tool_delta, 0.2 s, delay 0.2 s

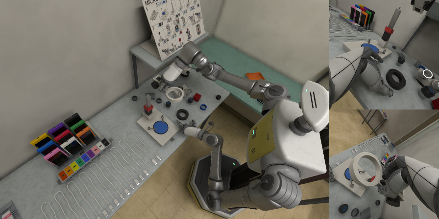R 55 696 606, -22 96 15, -65 -3 -76, 30, tips 15 28 134, 26 74 135, 7 74 135, -11 46 60. L 202 946 543, -12 50 86, 99 1 13, 64, tips 10 4 134, 16 -106 135, 7 -47 80, -11 -44 71. Base. Camera 995, 6 83 55, 100 -7 0

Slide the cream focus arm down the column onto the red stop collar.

R495581507502501504485t500528491i498486496m499485494r500500500 L500500499500500500499t501500500i500500500m500500500r500500500 B500500500
